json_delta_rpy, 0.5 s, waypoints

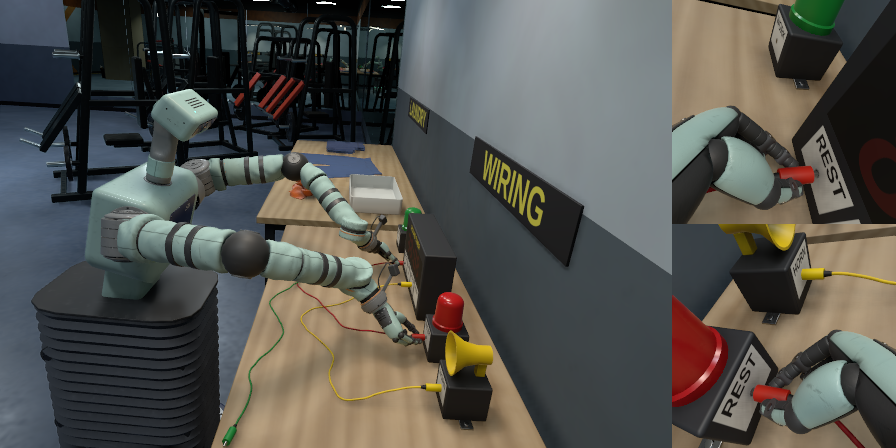R 759 -219 42, 77 32 -55, 9 -91 -41, 2, tips 13 29 104, 16 50 106, 6 37 53. L 747 182 44, 83 -17 -53, 7 -91 41, 2, tips 7 -28 104, 14 -48 106, 6 -38 53. Base. Camera 580 -1120 652, -2 93 -36, 100 4 6

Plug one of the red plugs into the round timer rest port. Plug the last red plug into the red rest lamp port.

{"right": {"position": {"x": 11.8, "y": 4.2, "z": 1.3}, "rotation": {"roll": 0.0, "pitch": -0.1, "yaw": 0.1}, "grip": 0.00, "thumb": {"thumb_x": 4.7, "thumb_y": 15.1, "thumb_z": -5.5}, "index": {"index_x": 1.0, "index_y": -18.6, "index_z": -8.7}, "middle": {"middle_x": 0.0, "middle_y": -0.5, "middle_z": 0.7}}, "left": {"position": {"x": 11.5, "y": -3.1, "z": 0.8}, "rotation": {"roll": 0.0, "pitch": 0.0, "yaw": -0.1}, "grip": 0.00, "thumb": {"thumb_x": 7.1, "thumb_y": -18.5, "thumb_z": -6.5}, "index": {"index_x": 3.1, "index_y": 19.7, "index_z": -8.4}, "middle": {"middle_x": 0.0, "middle_y": 0.0, "middle_z": -0.1}}}
